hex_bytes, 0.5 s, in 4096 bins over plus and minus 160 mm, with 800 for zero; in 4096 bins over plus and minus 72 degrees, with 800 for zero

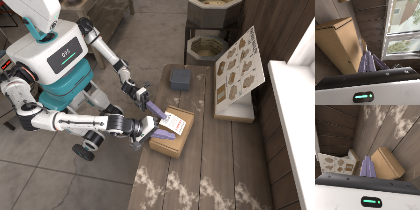R 8 722 392, 75 64 13, -63 77 -11, 0. L -25 741 508, 70 10 -71, 9 -99 -4, 0. Base. Camera 1634, -6 79 62, 100 7 0

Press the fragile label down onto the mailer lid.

58D7A6A5A800800800FFF8206A081B800800800FFF800800800
